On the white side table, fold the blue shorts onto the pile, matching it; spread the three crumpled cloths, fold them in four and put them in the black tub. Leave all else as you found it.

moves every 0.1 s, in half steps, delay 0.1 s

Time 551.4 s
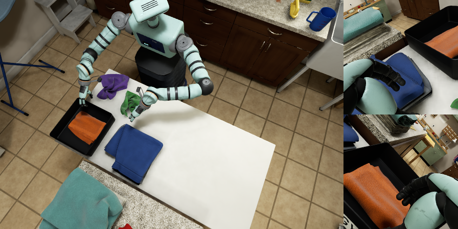C568 R382767378500599488464489407049t513508605i518570605m503570605e371766464 L453767358467593518550501587048t513491604i518431605m504430605e553726385

B488509501
hold
hold
hold
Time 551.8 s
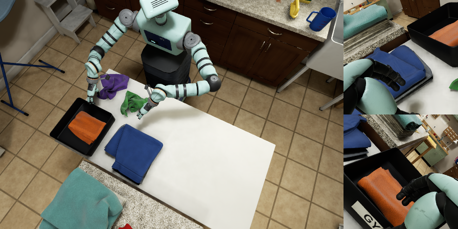C568 R386768379501599489464490407049t513508605i518570605m503570605e374767466 L457768360468593519549500587048t513491604i518431605m504430605e556727387

hold
hold
hold
hold
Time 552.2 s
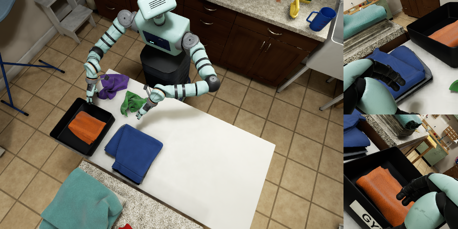C568 R386768379500599488464489407049t513508605i518570605m503570605e374766466 L458768360467593518549500587048t513491604i518431605m504430605e557726387

hold
hold
R505496511500492500500t500502500i500498500m500499500 L500496503501500502500t500498500i500502500m500502500
R508496519501484502500t500505500i500495500m500495500 L497498502t500495500i500505500m500505500
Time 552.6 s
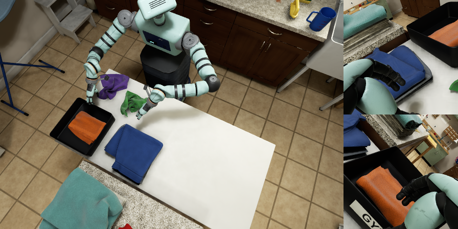C568 R386768379501599489465490407049t513509605i518570605m503570605e374767466 L457768360468593519549500587048t513491604i518431605m504430605e557726387

R510496520501480502500 L494500502501500504500
R510496520500480500500t500505500i500496500m500495500 L492500503502500506500t500495500i500505500m500505500
R512496523500476500500t500505499i500497500m500499500 L492500503t500496500i500504500m500505500
R513498525501474502500t501517497i500489499m500495499 L492500503502502503500m500501500
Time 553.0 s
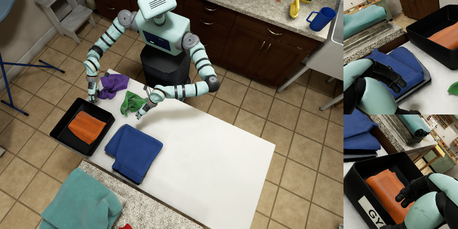C568 R388768383501599489480490403039t513513605i518565605m503565605e372768470 L455768360465591520549500587038t513486604i518436605m504435605e556728386

R515496524501474502500t500503500i500498500m500499500 L491500501504502505500t501485497i500510498m500505499
R516496523501472502500t500498500i500501500 L493502500504500505500t500498500i500502500m500501500
R518496524501470502500 L491502501502500506500t501486497i500509498m500506499
R518498524501470502500 L491500501502500506500t499506501i500496501m500499500
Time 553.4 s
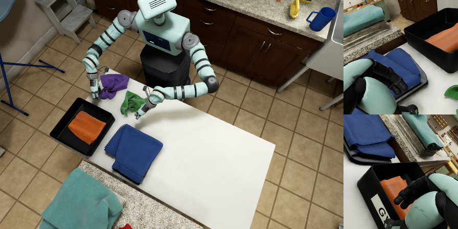C568 R392768388502599490501490401031t513519604i518562605m504563605e370769473 L453769360462590522550500587025t514478604i518442605m504439605e555729386

R519498526503470500500 L491500501505500506500t499505501
R520496525503468500500 L490502503505500506500i500494501
R519496523501466502500e502506503 L490502503502502506500
R519496523501466502500e503508500 L490502503503502508500
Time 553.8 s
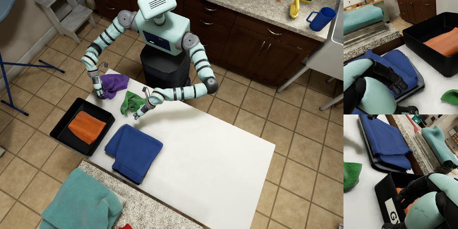C568 R396768393503600492525491403035t513516604i518563605m503563605e369769475 L451770360458587525550500586031t513482604i518439605m504438605e555731386

R522498524501466502500e502504499 L490502500503500508500
R522498524503466500500e502500499 L490502500503500508500
R521496522502464499500 L488502501505500506500
R522498521500464500500 L490504503505500506500
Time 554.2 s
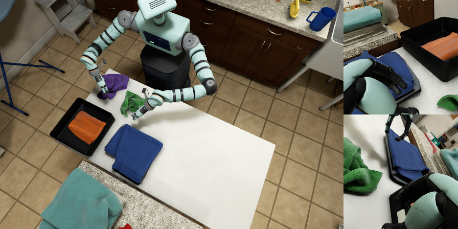C568 R400768398504600494549493413035t513516604i518563605m503563605e369769476 L448771360453584528551500586032t512483605i518439605m504438605e554733385

R524502520500466500500 L488504501502500506500
R526504518502466499500 L490504500502500506500
R526504516500466497500 L490504500505500506500
R528506514499466498500 L488502501505500506500
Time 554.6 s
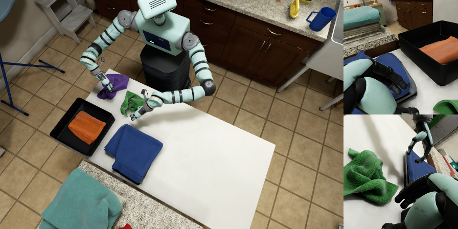C568 R405769402505600495570493429035t513516604i518563605m503563605e370770475 L446773359450581530551500586032t512483605i518439605m504438605e552736385

R529508513500466500500e515510484 L488502501503500508500
R529508513500468500500 L490502500503500508500
R530508511500468500500 L490504500504500505500
R529508509500468500500 L491504501504500505500
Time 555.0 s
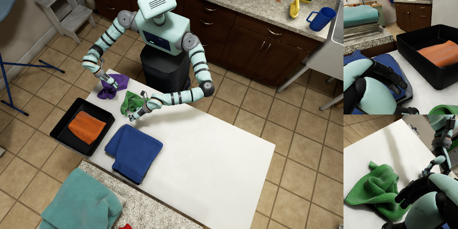C568 R412771405507600496586492449035t513516604i518563605m503563605e372771472 L443774359446577533551500586032t512483605i518439605m504438605e551738385

R529508509499470498500 L491504501502500506500
R529510509500472500500 L491502501502500506500
R527510507500474500500 L491502501504500505500
R525510507500476500500 L493504500504500505500
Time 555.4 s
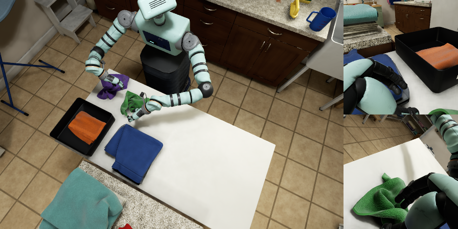C568 R418774406508600497595492470035t513516604i518563605m503563605e375771469 L441775359443574534551500586032t512483605i518439605m504438605e550740385

R524508505500476500500 L493504500502500506500
R524508505502478499500 L493502500501500504500
R521508505499480498500e520508483 L493500500502500503500
R518506504499482498500 L494500502502500503500
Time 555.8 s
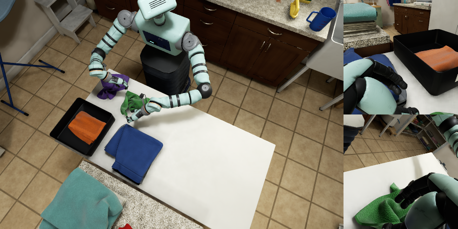C568 R423777407509600499599491487035t513516604i518563605m503563605e378772466 L439776358440572536552500586032t512483605i518439605m504438605e548742384

R511502505500490500500
R504498502
hold
hold
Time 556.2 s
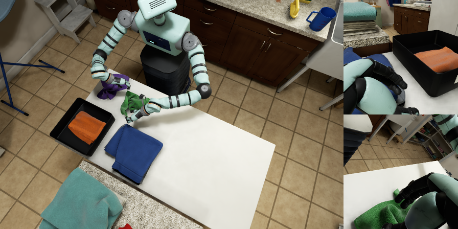C568 R425778407509600499599491493035t513516604i518563605m503563605e378772465 L438777358439571536552500586032t512483605i518439605m504438605e548743384

hold
hold
R500498503
hold
R500498503
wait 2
R498506501 L494504505
R500516500 L487514509
R500522500 L482520513
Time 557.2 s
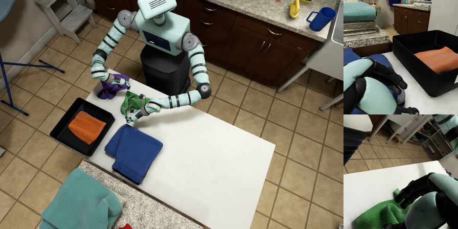C568 R425779407509600499599491493035t513516604i518563605m503563605e379774466 L437778359439571536552500586032t512483605i518439605m504438605e547744384

R497524500 L482522516
R497528500 L480524517
R500530500 L479526515
R500532500 L477528516
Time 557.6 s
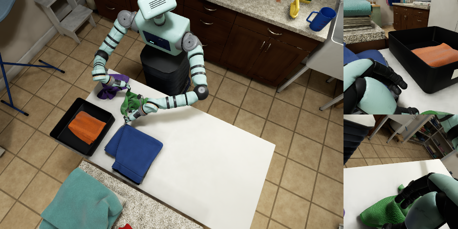C568 R424785406509600500599491493035t513516604i518563605m503563605e381777467 L433784361440571536552500586032t512483605i518439605m504438605e543748384

R499532498 L476528518
R499532498e520522503 L477528516
R499530498e520522503 L477528516
R499528498e517518503 L479526515
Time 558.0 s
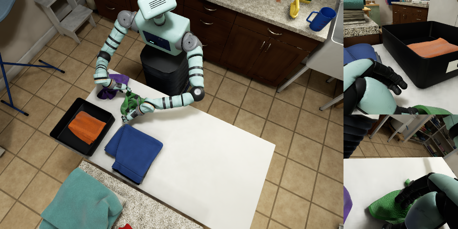C568 R424793405509600500599491493035t513516604i518563605m503563605e384782469 L428790364440571537552500586032t512483605i518439605m504438605e538754385

R500526500 L482524513
R500522500 L485520513
R500518500 L487514512
L493506507
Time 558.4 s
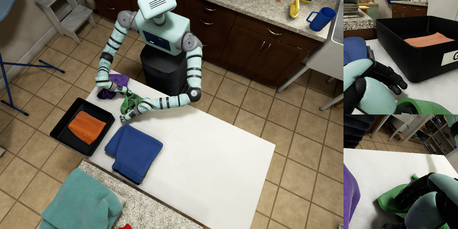C568 R424799405509600499599491493035t513516604i518563605m503563605e386785470 L424796367439571536552500586032t512483605i518439605m504438605e535758386

R500500503
hold
Rt500499501
hold
Rt500504500i500496500m500496500 Lt500494500i500505500m500504500
Rt500504500
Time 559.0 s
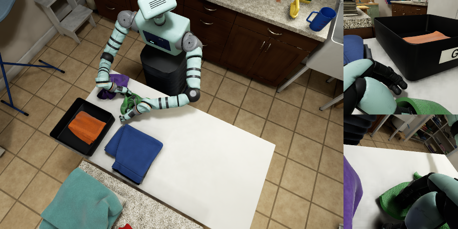C568 R424800405509600499599491493035t513516604i518563605m503563605e386785470 L423797367439571536552500586032t512483605i518439605m504438605e534758386

Rt500505500i500496500m500496500 Lt500494500i500505500m500504500
R501500502i500496500m500496500 Lt500495500i500505500m500504500
Rt500504500i500496500m500496500 Lt500496500i500505500m500504500
Rt500505500i500496500m500496500 Lt500496500i500505500m500504500
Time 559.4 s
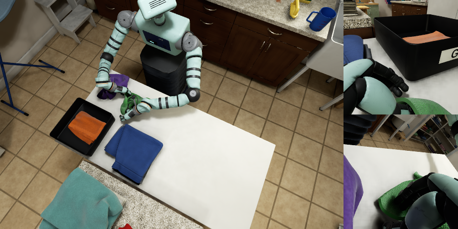C568 R424800405508600499599492493026t513519605i518558605m504558605e386785470 L423797367439571536552500586018t513475605i518446605m504444605e534758386

Ri500496500m500496500 Lt500495500i500505500m500504500
Rt500505500i500496500m500496500 Lt500495500i500505500m500504500
Rt500505500i500496500m500495500 Lt500495500i500506500m500504500
Rt500505500i500496500m500495500 Lt500495500i500506500m500504500
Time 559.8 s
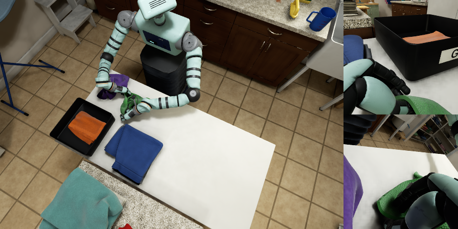C568 R424800405508600499599492493020t513522605i518554605m504554605e386785470 L423797367439571536552500586009t513471605i518451606m504448605e534758386

Rt500506500i500496500m500495500 Lt500495500i500506500m500504501
Rt500506500i500496500m500495500 Lt500495500i500506499m500504500
Rt500506500i500495500m500495500 Lt500493500i500507498m500505500
Rt500506499i500495500m500495500 Lt500492499i500507498m500506500
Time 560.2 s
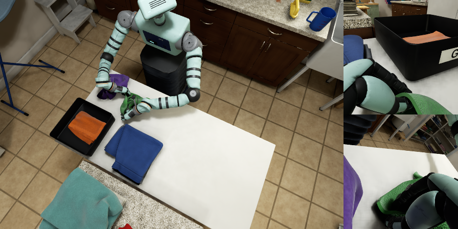C568 R424800405509600499599491493010t513527605i518550605m504549605e386785470 L423797367439571536552500586002t513469606i518455606m504452606e534758386

Rt500507499i500495500m500495500 Lt500497499i500503499m500506500
Rt500507500i500494500m500494500 Lt500497498m500507499
Ri500494499m500499499 L500498503m500507499
Rt499501499i500493498 Lt502475492i498512495m500506496
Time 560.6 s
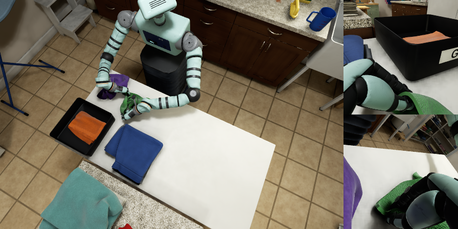C568 R424800405509600499599491493004t514530606i518546606m503546607e386785470 L423797367439571536552500586001t512471606i518457606m503457606e534758386

Rt499511496i500492497m500494497 Lt504460483i497520490m501509494
Rt501526489i498483493m501488496 Lt507450473i496527484m501512491
Rt504539479i497475487m501484493 Lt507452472i497528483
Rt504543474i496473484m501485492
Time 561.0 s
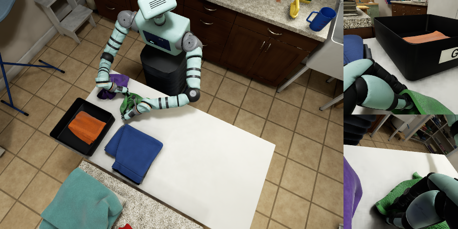C568 R424800405509600499599491493001t515530606i519544606m504543605e386785470 L423797367439571536552500586000t513468606i518456606m505457606e534758386

Rt504542474
hold
Ri496472484
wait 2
Rm501488492
Rt504542474
Rm501488493
